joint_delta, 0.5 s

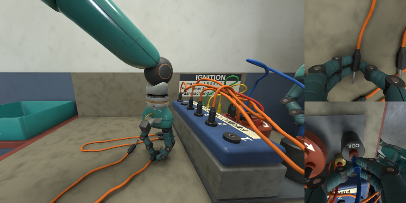R joints 117 98 -115 107 -55 73 20, 378 -363 979, -14 29 -95, -99 0 14, 3, tips 0 -11 144, 12 9 147, -12 10 147. L joints 117 19 -117 79 118 -54 -52, 465 -39 848, 0 1 -100, 52 85 1, 9, tips 0 14 145, 12 -12 146, -12 -13 146. Torso joints 468. Base. Head -4 13. Camera 200 -7 1070, 97 -7 -23, -7 -100 0

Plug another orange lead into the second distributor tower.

R471487494500498462490497t500522488i500480490m500480491 L498499500496501498496491t500486494i500510496m500509496 T499 B500500500
